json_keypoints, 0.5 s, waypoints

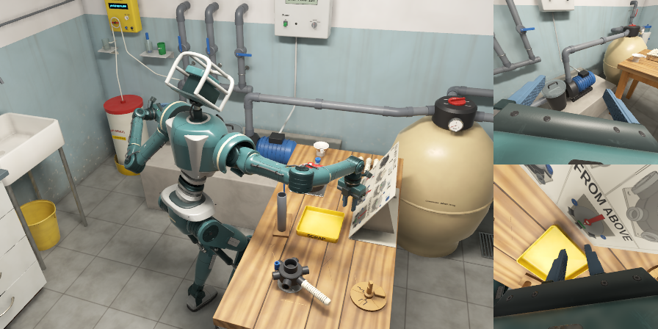R 382 -548 903, -1 0 -100, 3 -100 0, 33. L 213 536 1024, 97 -11 -20, -16 -94 -28, 110. Base. Camera -814 -1370 2058, 52 65 -55, 76 -64 -4
{"right": {"points": [384.1, -548.0, 1022.6, 381.6, -521.6, 902.6, 383.1, -574.6, 902.7]}, "left": {"points": [96.5, 549.1, 1048.1, 202.7, 474.6, 1005.7, 224.0, 597.5, 1042.7]}, "base": [0.0, 0.0, 0.000]}

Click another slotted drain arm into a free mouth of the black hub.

{"right": {"points": [384.4, -548.1, 1022.7, 381.7, -521.6, 902.7, 383.2, -574.7, 902.7]}, "base": [17.3, 0.3, 0.099]}
